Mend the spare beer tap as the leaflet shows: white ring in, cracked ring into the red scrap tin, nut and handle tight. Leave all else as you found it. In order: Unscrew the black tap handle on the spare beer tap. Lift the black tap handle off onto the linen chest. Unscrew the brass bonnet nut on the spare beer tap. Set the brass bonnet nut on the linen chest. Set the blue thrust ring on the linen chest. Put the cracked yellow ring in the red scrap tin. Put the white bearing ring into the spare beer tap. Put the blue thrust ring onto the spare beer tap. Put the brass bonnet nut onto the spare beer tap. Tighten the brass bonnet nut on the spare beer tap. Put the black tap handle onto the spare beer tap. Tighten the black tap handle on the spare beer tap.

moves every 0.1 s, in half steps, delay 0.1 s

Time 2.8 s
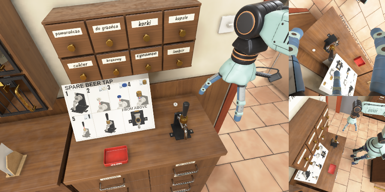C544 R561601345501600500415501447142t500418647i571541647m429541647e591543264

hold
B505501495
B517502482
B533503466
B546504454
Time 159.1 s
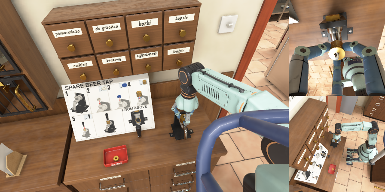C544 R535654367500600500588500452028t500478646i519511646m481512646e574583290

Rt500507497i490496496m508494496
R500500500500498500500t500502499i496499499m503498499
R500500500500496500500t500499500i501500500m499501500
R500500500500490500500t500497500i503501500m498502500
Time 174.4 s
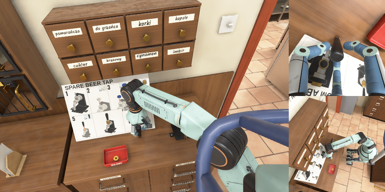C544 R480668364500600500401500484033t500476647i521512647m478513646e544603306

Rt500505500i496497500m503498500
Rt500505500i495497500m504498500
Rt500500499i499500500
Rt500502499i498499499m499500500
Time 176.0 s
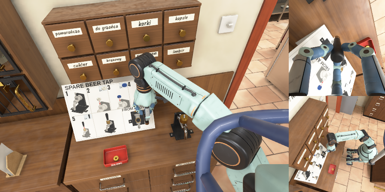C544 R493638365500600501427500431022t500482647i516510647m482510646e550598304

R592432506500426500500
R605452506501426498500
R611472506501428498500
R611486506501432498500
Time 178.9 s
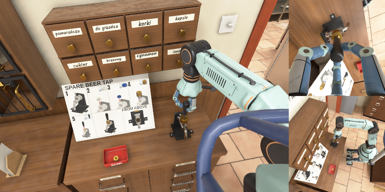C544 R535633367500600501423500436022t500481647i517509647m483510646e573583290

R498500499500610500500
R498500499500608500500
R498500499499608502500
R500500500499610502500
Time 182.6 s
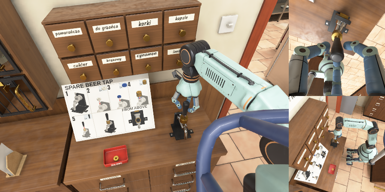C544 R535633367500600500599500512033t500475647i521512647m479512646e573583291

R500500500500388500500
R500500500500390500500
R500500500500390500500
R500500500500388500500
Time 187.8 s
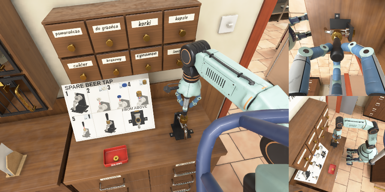C544 R535633367500600500543500590022t500481647i516510647m484509646e573583291

R500500500500610500500
R500500500500610500500
R500498500500610500500
R500498500500610500500
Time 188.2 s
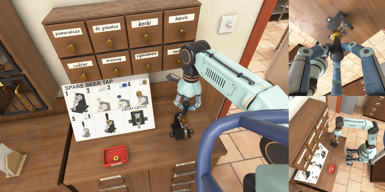C544 R535633367500600500596500529022t500481647i517510647m484509646e573583291

R500500500500612500500
R500500500500604500500
R500498500500564500500
R500498500500524500500
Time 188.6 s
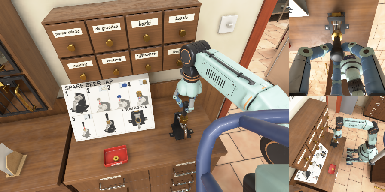C544 R535633367500600500589500455022t500481647i517510647m484509646e573583291

Rt500512495i485490492m514491492
Rt500510496i487492494m512492494
hold
Ri487492493
R500500500500498500500t500505498i493496497m506496497
Rt500501500i499500500m501500500
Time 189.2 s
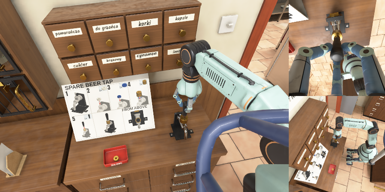C544 R535633367500600500587500451022t500481647i517510647m483509647e573583291

R500500500500494500500t500498500i502501500m498501500
R500500500500486500500t500496500i504502500m497502500
R500500500500460500500t500494499i505502499m495503499
R500500500500424500500
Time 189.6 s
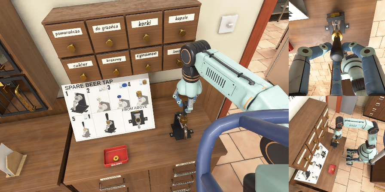C544 R535633367500600500590500456027t500479647i519511647m481510647e573583291

R500500500500398500500t500498500i502501500m498502500
R500500500500390500500
R500500500500388500500
R500500500500390500500
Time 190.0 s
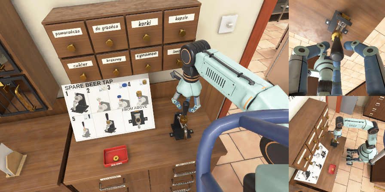C544 R535633367500600500597500522035t500474647i522513647m478513646e573583291

R500500500500390500500
R500500500500388500500
R500500500500390500500
R500500500500390500500
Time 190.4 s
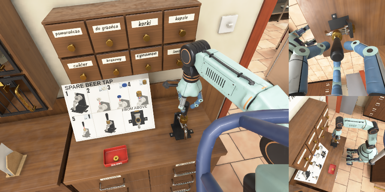C544 R535633367500600500549500587035t500475647i522513647m478513647e573583291

R500500500500390500500
R500500500500388500500
R500500500500390500500
R500500500500390500500
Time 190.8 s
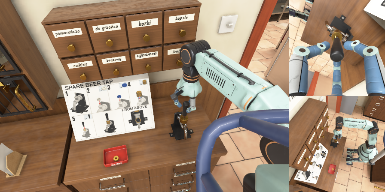C544 R535633367500600500469500595035t500475647i522513647m478513647e573583291

R500500500500388500500
R500500500500388500500
R500500500500390500500
R500500500500388500500
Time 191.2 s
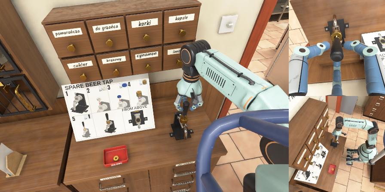C544 R535633367500600500409500541035t500475647i522513647m478513647e573583291

R500500500500388500500
R500500500502388501500
R500500500502390501500
R500500500500390500500
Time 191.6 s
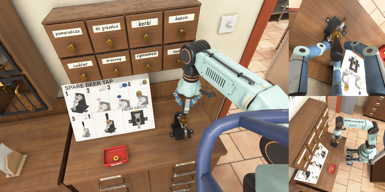C544 R535633367500600500409500459035t500475647i522513647m478513647e573583291

R500500500500388500500
R500500500500390500500
R500500500502390501500
R500500500502390501500
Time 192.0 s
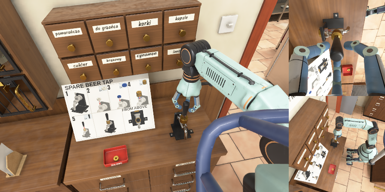C544 R535633367500600500469500405035t500475647i522513647m478513647e573583291

R500500500500414500500
R500500500500458500500
hold
hold
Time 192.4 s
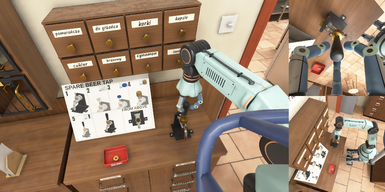C544 R535633367500600500527500404035t500475647i522513647m478513647e573583291

hold
Rt500506500i495497500m504497500
R500500500500504500500
Rt500506500i495497500m504497500
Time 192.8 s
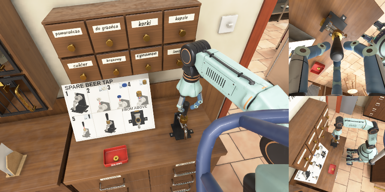C544 R535633367500600500527500404030t500477647i521512647m480512647e573583291

R500500500500506500500i494497500m505497500
R500500500500510500500t500501499i499499499
R501500498500518500500t500504499i495498498m503498499
R500502500500554500500t500510496i489494494m509495495
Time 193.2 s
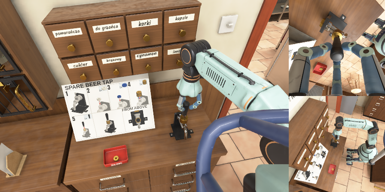C544 R535633367500600500521500402025t500479647i518510648m483510647e573583291

R500502500500590500500t500513495i485492493m512493493
R500500500500606500500t500513494i485492492m512492493
R501500498498610499500t500513494i483491491m514491492
R501500498498614499500t500515493i482490490m515490491
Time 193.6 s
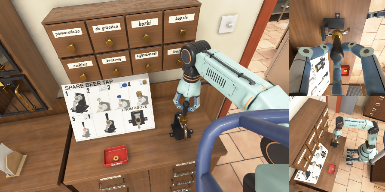C544 R535633367500600501457500410022t500481647i517509647m484510646e573583290

R500500500498614499500i482490490m516489491
R501498498500612500500m516489490
R501498498500612500500
R501500498500612500500
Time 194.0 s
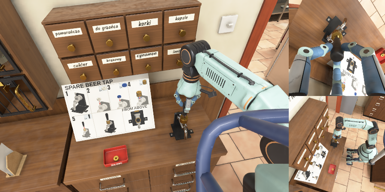C544 R535633367500600500404500472022t500481647i516510647m484510646e573583291

R500500500500610500500
R498498499499612502500
R499498497499610502500
R501500498498610499500
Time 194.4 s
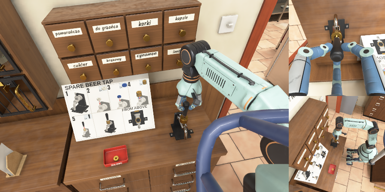C544 R535633367500600500415500552022t500481647i516510647m484509646e573583291

R500500500498612499500
R500498500500612500500
R501498498500612500500
R498498499500610500500
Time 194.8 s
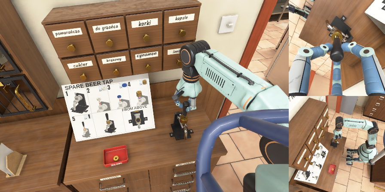C544 R535633367501600500482500598022t500481647i516510647m484510646e573583291

R498498499500610500500
R501498498502610501500
R500498500500612500500i483488490
R500498500500612500500
